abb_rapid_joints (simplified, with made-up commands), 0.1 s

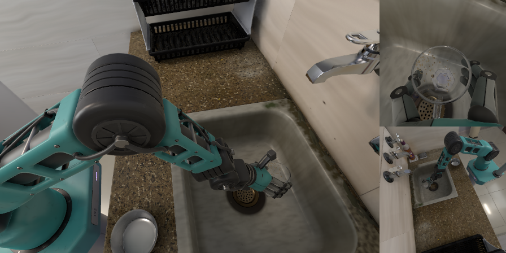R joints 6 58 101 0 -31 70, 686 -69 843, 78 -8 -62, 11 -96 27, 69, tips 0 -44 122, 19 40 123, 0 40 123, -19 38 123. Camera 414 -219 1416, 11 60 -79, 96 -27 -8
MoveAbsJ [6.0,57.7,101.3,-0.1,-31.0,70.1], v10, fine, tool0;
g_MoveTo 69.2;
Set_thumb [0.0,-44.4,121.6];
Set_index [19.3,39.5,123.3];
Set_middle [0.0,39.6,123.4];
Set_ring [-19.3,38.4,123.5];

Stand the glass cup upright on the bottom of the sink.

MoveAbsJ [5.8,59.1,99.6,0.3,-30.1,85.4], v80, fine, tool0;
g_MoveTo 54.8;
Set_thumb [0.0,-24.2,120.6];
Set_index [19.3,28.3,123.0];
Set_middle [0.0,28.3,123.1];
Set_ring [-19.3,28.3,123.1];
